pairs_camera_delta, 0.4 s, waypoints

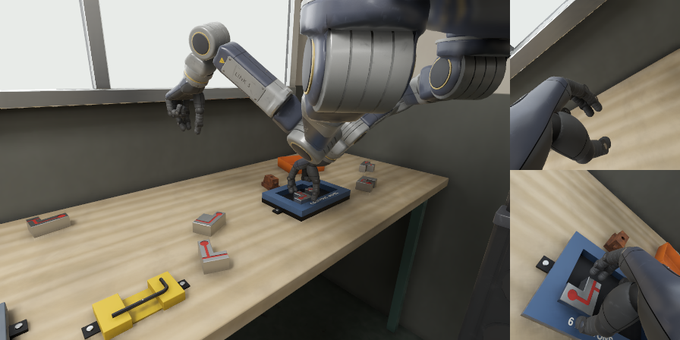R 143 67 837, -4 95 31, -64 -26 72, 63, tips 15 8 125, 24 86 126, 6 85 126, -10 40 66, -21 39 60. L -169 -114 752, -2 93 37, 71 27 -65, 38, tips 15 -20 124, 24 -74 125, 6 -74 125, -10 -40 66, -21 -39 60. Base. Camera 377, 2 -95 -32

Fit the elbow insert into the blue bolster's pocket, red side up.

R: position x=+13 y=-40 z=+8 grip=+1 thumb thumb_x=+0 thumb_y=+0 thumb_z=+0 index index_x=+0 index_y=+0 index_z=+0 middle middle_x=+0 middle_y=+0 middle_z=+0 ring ring_x=+0 ring_y=+0 ring_z=-1 little little_x=+0 little_y=+0 little_z=+0 | L: position x=+0 y=+0 z=+1 rotation rx=+0.1 ry=+0.0 rz=+0.0 grip=+2 thumb thumb_x=+0 thumb_y=+1 thumb_z=+0 index index_x=+0 index_y=-1 index_z=+0 middle middle_x=+0 middle_y=+0 middle_z=+0 ring ring_x=+0 ring_y=+0 ring_z=+0 little little_x=+0 little_y=+1 little_z=+1
